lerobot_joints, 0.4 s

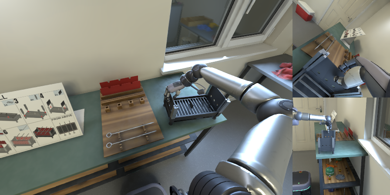R joints 119 71 53 87 -42 -66 -75, 480 -283 147, 1 5 -100, 25 97 5, 9, tips 12 29 104, 19 50 106, 5 50 106, -8 35 51. Torso joints 801. Base. Head -18 48. Camera 126 -27 622, 64 -21 -74, -31 -95 0
{"j1.pos": 118.6, "j2.pos": 71.4, "j3.pos": 52.9, "j4.pos": 86.5, "j5.pos": -41.7, "j6.pos": -66.4, "j7.pos": -75.3, "grip.pos": 11, "thumb_x.pos": 12.1, "thumb_y.pos": 28.6, "thumb_z.pos": 104.2, "index_x.pos": 19.4, "index_y.pos": 50.4, "index_z.pos": 106.2, "middle_x.pos": 5.5, "middle_y.pos": 49.6, "middle_z.pos": 105.5, "ring_x.pos": -8.2, "ring_y.pos": 35.0, "ring_z.pos": 50.6, "t1.pos": 800.6, "forward.pos": 0.0, "left.pos": 0.0, "turn_left.pos": 0.0, "pan.pos": -18.1, "tilt.pos": 48.0}

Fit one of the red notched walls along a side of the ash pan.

{"j1.pos": 124.1, "j2.pos": 71.0, "j3.pos": 54.1, "j4.pos": 86.0, "j5.pos": -42.0, "j6.pos": -71.4, "j7.pos": -70.6, "grip.pos": 17, "thumb_x.pos": 12.2, "thumb_y.pos": 25.7, "thumb_z.pos": 104.2, "index_x.pos": 19.4, "index_y.pos": 52.8, "index_z.pos": 105.5, "middle_x.pos": 5.5, "middle_y.pos": 53.1, "middle_z.pos": 105.5, "ring_x.pos": -8.2, "ring_y.pos": 34.2, "ring_z.pos": 54.4, "t1.pos": 800.6, "forward.pos": 0.0, "left.pos": 0.0, "turn_left.pos": 0.0, "pan.pos": -18.0, "tilt.pos": 48.0}
